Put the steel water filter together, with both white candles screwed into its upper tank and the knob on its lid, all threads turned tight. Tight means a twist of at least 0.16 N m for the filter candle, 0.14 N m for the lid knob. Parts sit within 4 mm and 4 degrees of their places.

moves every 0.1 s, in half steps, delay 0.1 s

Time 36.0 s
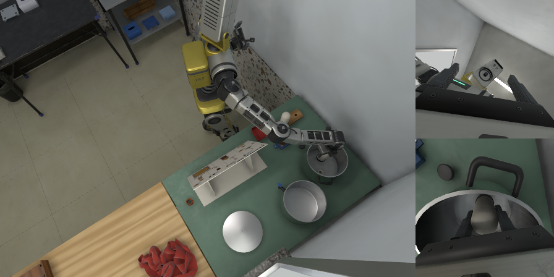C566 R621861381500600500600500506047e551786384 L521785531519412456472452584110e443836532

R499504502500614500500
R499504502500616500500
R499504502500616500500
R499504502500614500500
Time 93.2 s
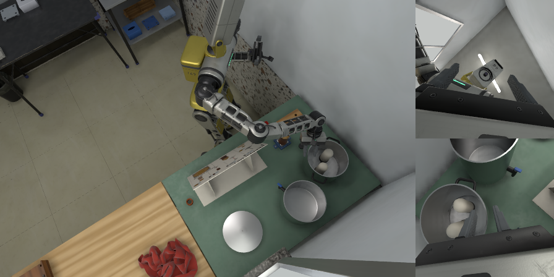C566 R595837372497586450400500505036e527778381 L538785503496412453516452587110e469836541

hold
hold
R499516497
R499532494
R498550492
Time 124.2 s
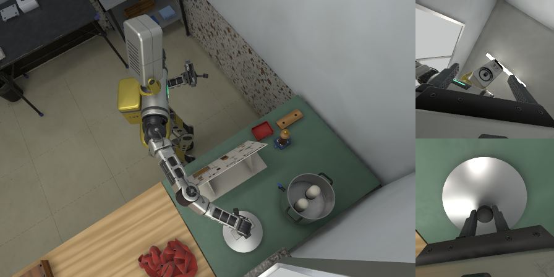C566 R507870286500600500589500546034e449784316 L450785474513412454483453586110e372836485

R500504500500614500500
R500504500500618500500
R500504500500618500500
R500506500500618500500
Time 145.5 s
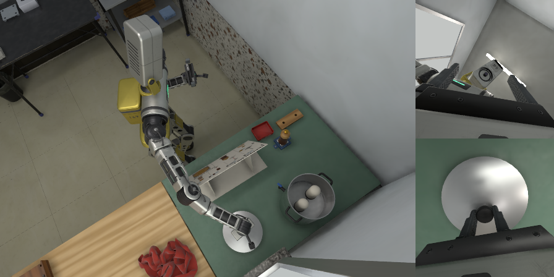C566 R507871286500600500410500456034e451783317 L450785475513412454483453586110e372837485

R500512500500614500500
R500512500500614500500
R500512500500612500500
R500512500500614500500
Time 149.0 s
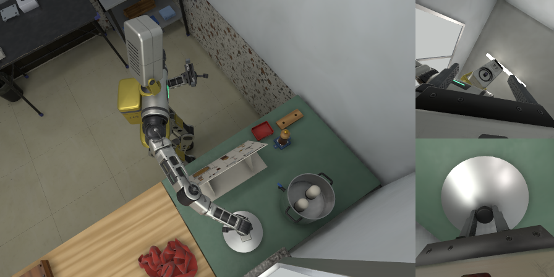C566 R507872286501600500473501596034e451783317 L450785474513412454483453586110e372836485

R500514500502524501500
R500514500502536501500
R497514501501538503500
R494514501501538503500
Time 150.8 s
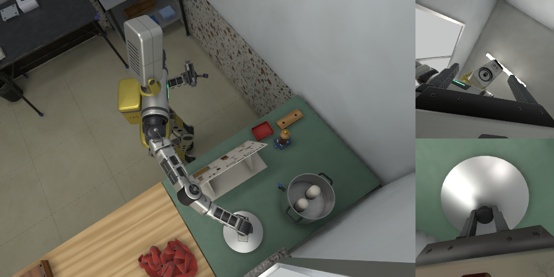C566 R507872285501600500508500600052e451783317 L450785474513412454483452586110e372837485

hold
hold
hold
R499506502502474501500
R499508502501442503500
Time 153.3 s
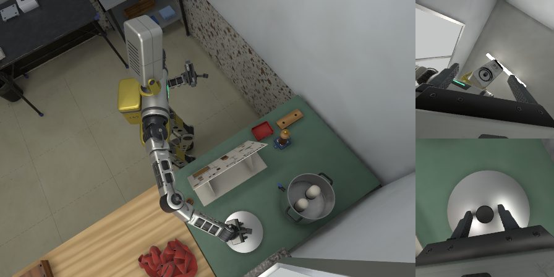C566 R508871285543589516534501406057e433783309 L450785474513412454483452586110e372837486

R504496505516464460500
R502496504516482465500
R502494501512494474500
hold
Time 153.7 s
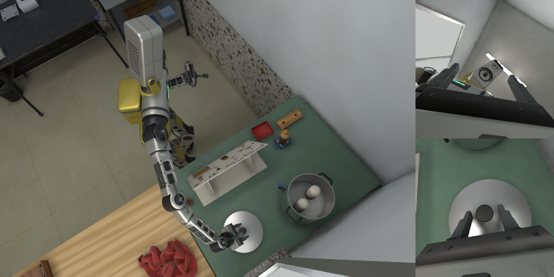C566 R508870286559573534549500413057e434790311 L450785474513412454483452586110e372837486

R500498500502500497500
hold
hold
hold
R500502500500500500460
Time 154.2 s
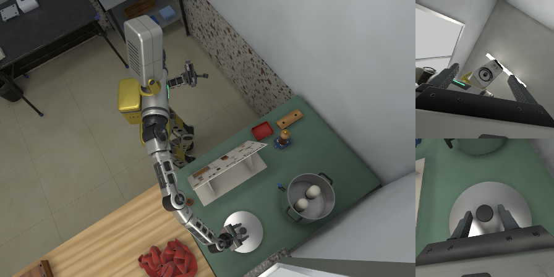C566 R508870286560572534549500413057e434791311 L450785474513412454483452586110e372837486

R500502500500500500460
R500500500500500500460
R500500500500500500490
R500498500500500500490
R500482500500500500490
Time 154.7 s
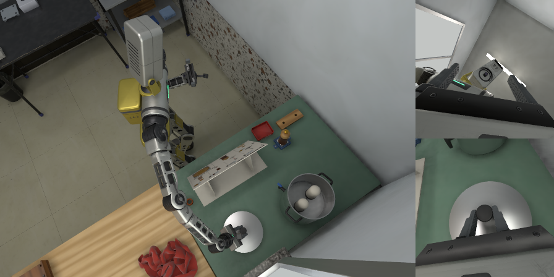C566 R508870286560572534549500413033e434791311 L450785474513412454483452586110e372837485

R502458501
R503424499498498499500
R506398499498492499500
R512384500501488498500
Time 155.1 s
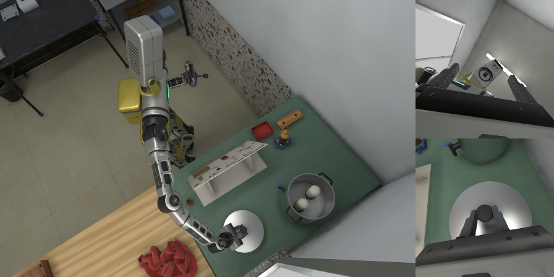C566 R509856286559572535551499414033e429781308 L450785474513412454483452586110e372837485

R517384504503486499500
R523386505501484498500
R527386506501484498500
R532388506500490500500
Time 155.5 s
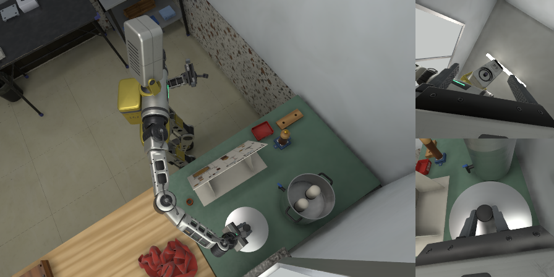C566 R513832287555572542561500421033e428775307 L450785474513412454483452586110e372837485

R536390507500496500500
R542392509501500498500
R548394510501504498500
R556398513501508498500
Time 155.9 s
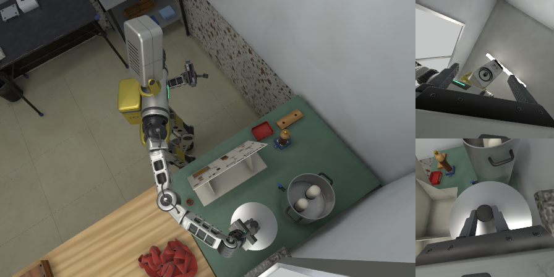C566 R522809289555572543561500421033e435774309 L450785474513412454483452586110e372837485

R561400516501510498500
R568406521501514498500e563468524 Le501500498
R575412525498518499500
R581420529498522499500
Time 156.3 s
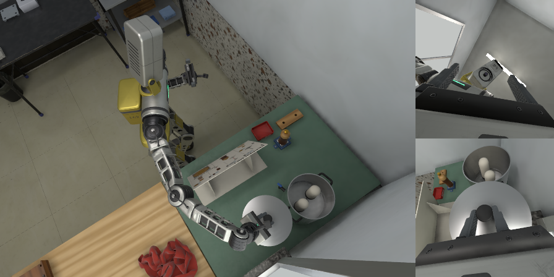C566 R536789293559572537553500415033e448768314 L450785474513412454483452586110e372837485

R588430534499526497500
R593446537501534498500
R595462541500538500500
R596480544498544499500
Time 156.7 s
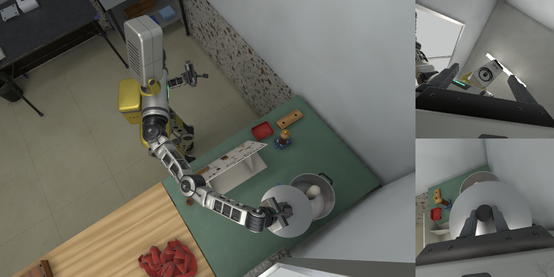C566 R555777300565572522532500405033e461761323 L450785474513412454483452586110e372837485

R593498544499548497500
R586518544499550497500
R579534544501552498500
R570552543501552498500
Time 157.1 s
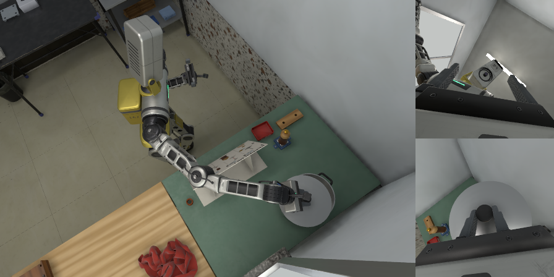C566 R574780310569572497495500400033e469761331 L450785474513412454483452586110e372837485

R560564539500550500500
R542568527500538500500
R524560518498526499500
R510540507500514500500
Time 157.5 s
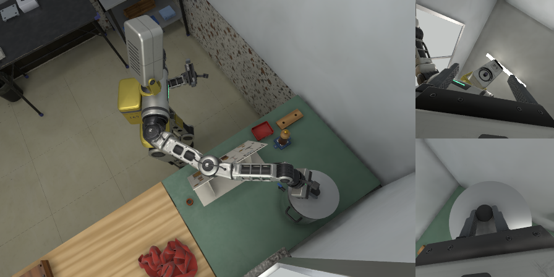C566 R583793316566572477467500406033e477765341 L450785474513412454483453586110e372837485

hold
R499502502
hold
hold
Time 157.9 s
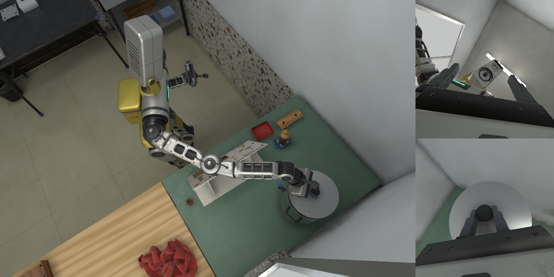C566 R584795316565572476465500406033e478766342 L450785474513412454483452586110e372837485

hold
hold
R500516500
R498532499
R498536499
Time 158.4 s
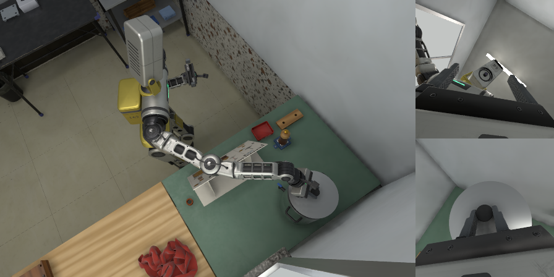C566 R584797316565572476465500406033e477767341 L450785474513412454483452586110e372837485

R499528502
R499522502
R500516500
hold
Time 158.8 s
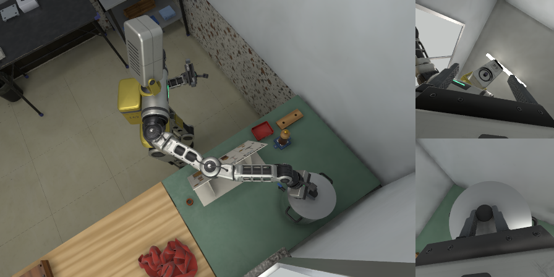C566 R584803316565572476465500406033e477770340 L450785474513412454483452586110e372837485

hold
R500502500501500503526
hold
R500502500500500500500
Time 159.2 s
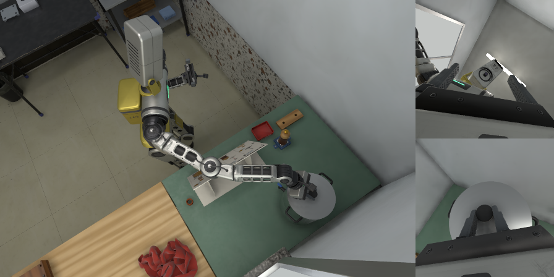C566 R584804316564573476465500406054e477770341 L450785474513412454483452586110e372837485

hold
R497498501
R491476503
R480450506500500500531
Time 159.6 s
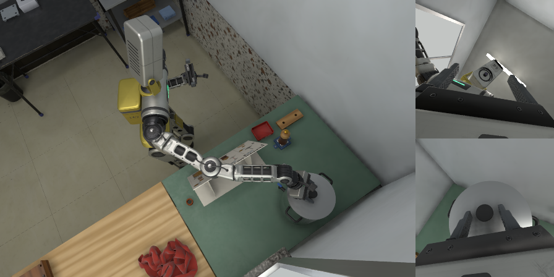C566 R583804316564573476465500406059e476769339 L450785474513412454483452586110e372837485

R463428512501500503500
R451416516501502506500
R442414522501500503500
R438420526499500497500
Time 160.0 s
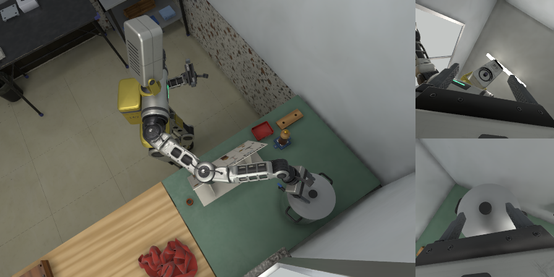C566 R575788319563574476464500407090e469763330 L450785474513412454483452586110e372837485

R445434521
R459452516
R479476510
hold
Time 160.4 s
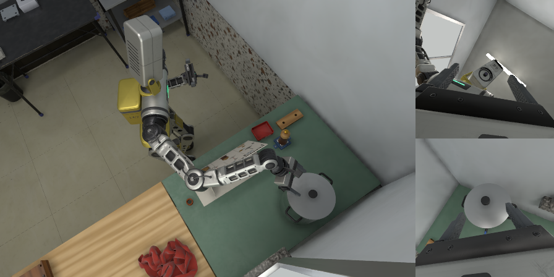C566 R564775323564572475464500407090e462761325 L450785474513412454483452586110e372837485

R499500502500498500500
hold
R500500500
hold
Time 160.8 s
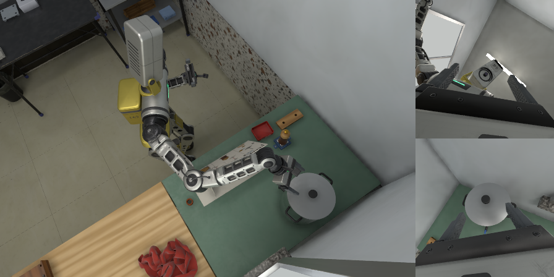C566 R564775324565572476465500406090e462761324 L450785474513412454483452586110e372837485

hold
hold
hold
hold
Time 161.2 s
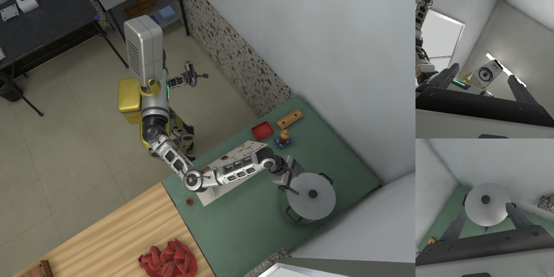C566 R564775323565572476465500406090e462761324 L450785474513412454483452586110e372837485

hold
hold
hold
